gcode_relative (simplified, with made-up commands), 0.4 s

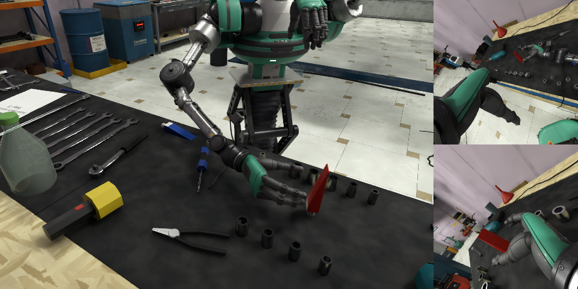R 671 -185 90, 41 90 -10, 91 -42 0, 89, tips 15 -5 124, 23 99 125, 6 99 126, -10 41 65, -22 39 59. L 358 -70 332, 0 0 -100, -100 0 0, 96, tips 15 12 123, 21 -106 124, 4 -106 125, -13 -107 122, -28 -104 102. Camera 1126 -479 508, -83 19 -53, 22 98 1

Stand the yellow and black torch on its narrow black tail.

T1 G91 G1 X-12.3 Y-37.3 Z11.5 A-12.8 B-1.0 C4.5 S89.2
